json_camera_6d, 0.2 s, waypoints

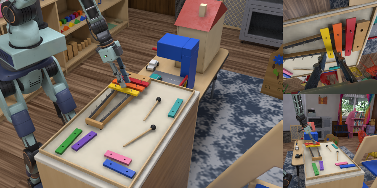R -79 -61 1453, 37 84 39, 40 -52 75, 32. Camera 888, 0 -81 -58
{"arm": {"position": [-0.079, -0.061, 1.453], "rotation": [-0.835, 0.123, 0.536, 0.405, -0.523, 0.750], "gripper": 0.032}}

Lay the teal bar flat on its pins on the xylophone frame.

{"arm": {"position": [-0.061, -0.072, 1.432], "rotation": [-0.871, 0.220, 0.440, 0.273, -0.528, 0.804], "gripper": 0.039}}
